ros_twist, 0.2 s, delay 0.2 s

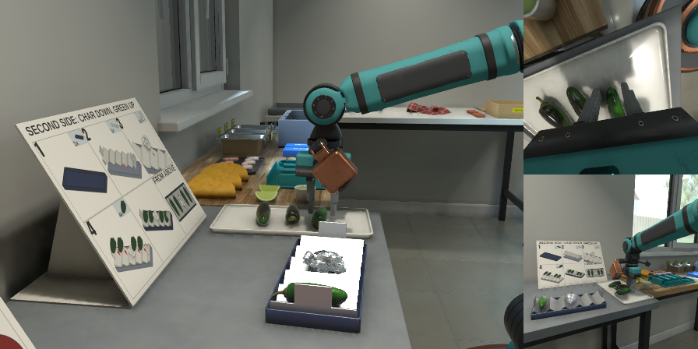R 529 -99 30, 0 0 -100, -96 29 0, 37. Camera 699 957 359, -4 -97 -23, -100 4 -1

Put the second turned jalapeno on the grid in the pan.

twist: {linear: {x: -0.001, y: -0.003, z: 0.000}, angular: {x: 0.00, y: 0.00, z: 0.00}}
gripper: {position: 0.025}
